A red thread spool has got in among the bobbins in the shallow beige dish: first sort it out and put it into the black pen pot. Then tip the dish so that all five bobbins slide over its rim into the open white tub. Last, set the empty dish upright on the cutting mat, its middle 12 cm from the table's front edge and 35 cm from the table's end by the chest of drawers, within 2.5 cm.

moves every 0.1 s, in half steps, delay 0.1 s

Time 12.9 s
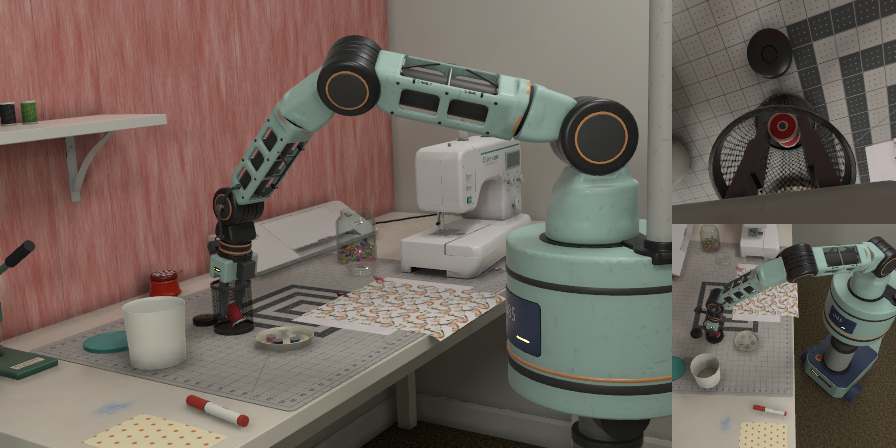C511 R439630682484598514565500576028e505511627

hold
hold
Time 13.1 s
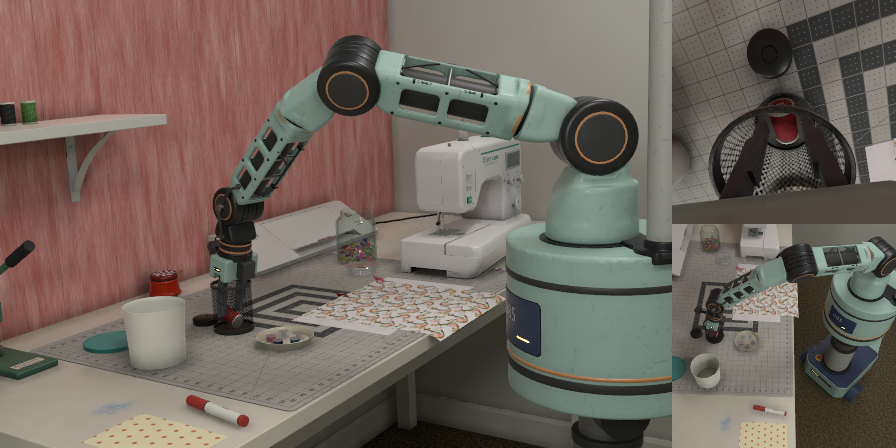C511 R439630682484598514565500576034e505511627

hold
hold
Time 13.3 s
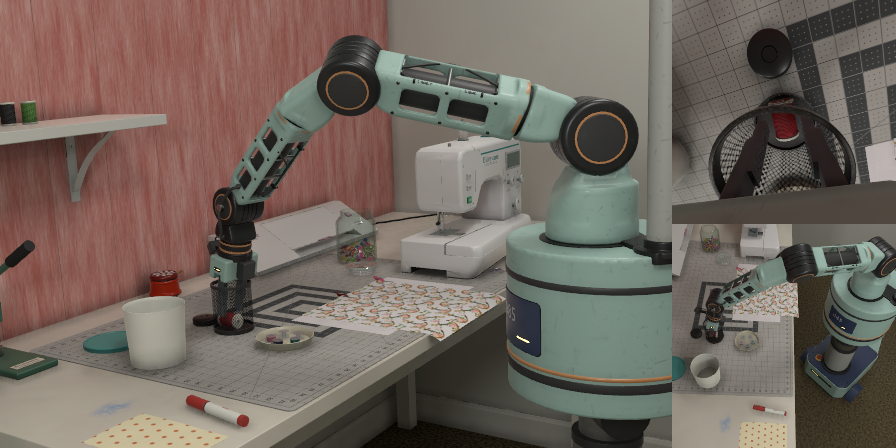C511 R439630682484598514565500576034e505511627

R502488499
R502470499
R503440498e515454496
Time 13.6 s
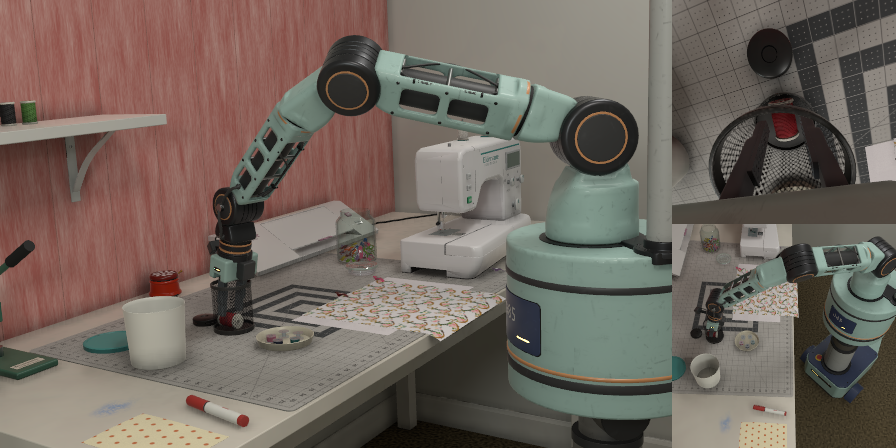C511 R439630682484598514565500576034e505511627

R505416496
R512410496498500501500
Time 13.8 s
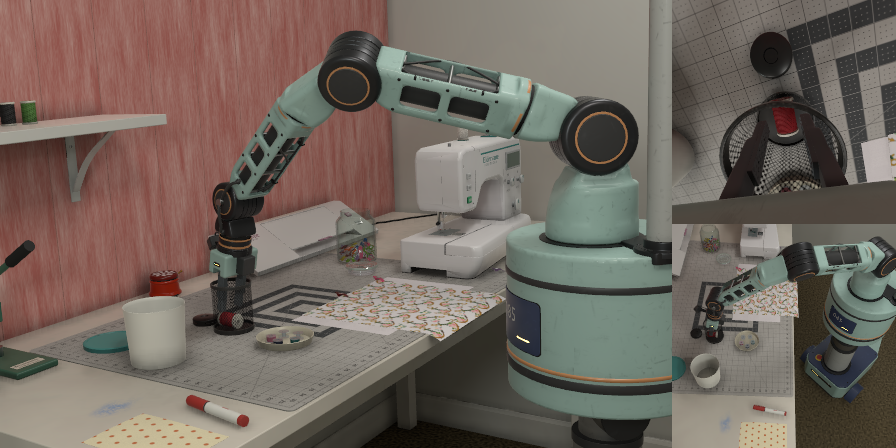C511 R439627681484598514565500576034e506509626

R521420491498498504480
R542448485501496514500
